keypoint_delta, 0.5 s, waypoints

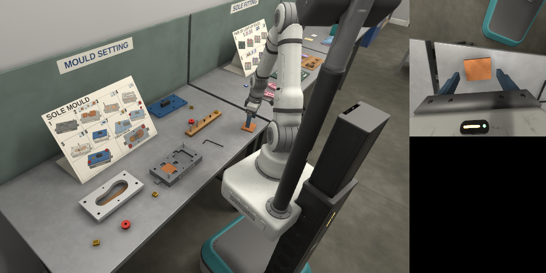R 289 836 1144, -1 100 0, -44 0 -90, 86. Base. Camera 885, 4 64 77, 100 -6 0

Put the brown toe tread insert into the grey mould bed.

R497532501500499500500499499 B500500500
